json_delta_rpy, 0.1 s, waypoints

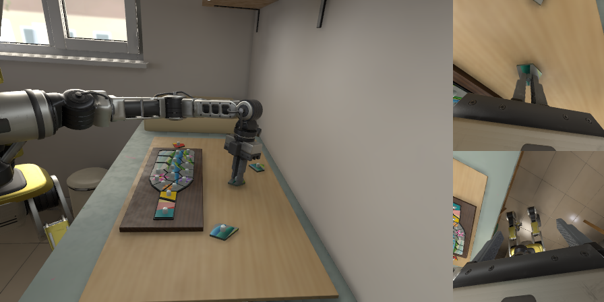R 320 -118 331, 0 0 -100, 0 -100 0, 110. L 384 551 37, 0 -12 -99, 100 -3 0, 11. Base. Camera 856 -6 431, -63 67 -39, 70 71 7

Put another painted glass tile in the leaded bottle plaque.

{"right": {"position": {"x": 0.1, "y": 0.1, "z": 0.3}}, "left": {"position": {"x": -14.1, "y": -14.2, "z": 30.0}, "rotation": {"roll": -0.3, "pitch": -0.3, "yaw": -0.2}, "grip": 0.00}}
